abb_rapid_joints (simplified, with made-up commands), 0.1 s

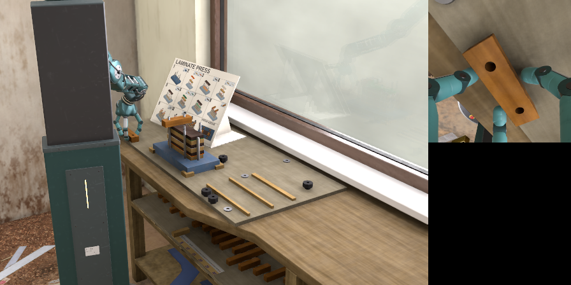R joints 37 36 34 43 -69 84, 504 -228 35, 1 0 -100, -72 -69 -1, 60, tips 0 -38 153, 33 19 152, -33 19 152. Torso joints 788. Base. Camera -1848 65 926, 89 -26 -37, -28 -96 0
MoveAbsJ [36.7,36.2,34.0,43.2,-68.8,83.7], v10, fine, tool0;
g_MoveTo 59.6;
Set_thumb [0.0,-37.7,152.9];
Set_index [33.3,19.2,152.5];
Set_middle [-33.0,19.1,152.5];
Set_torso [787.8];
Set_base [0.0,0.0,0.0];

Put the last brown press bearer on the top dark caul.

MoveAbsJ [36.7,36.0,34.3,43.2,-68.9,83.8], v20, fine, tool0;
g_MoveTo 56.6;
Set_thumb [0.0,-33.7,152.9];
Set_index [31.3,18.2,152.5];
Set_middle [-31.0,18.1,152.5];
Set_base [0.1,0.0,0.0];
